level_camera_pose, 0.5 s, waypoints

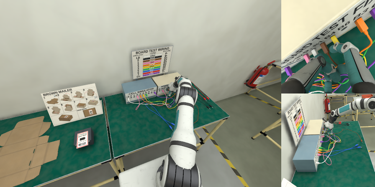R 307 793 897, -17 86 47, 29 50 -82, 39, tips 0 28 100, 18 -6 145, 16 22 109, -16 22 108, -18 -6 145. Base. Camera 1732, 0 68 73, 100 0 0
R577698474483586547529550418039t500500500i500500500m500500500r500500500l500500500 B500500500

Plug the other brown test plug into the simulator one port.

R579690467483587547529550418039t500501500i499501499l500502501
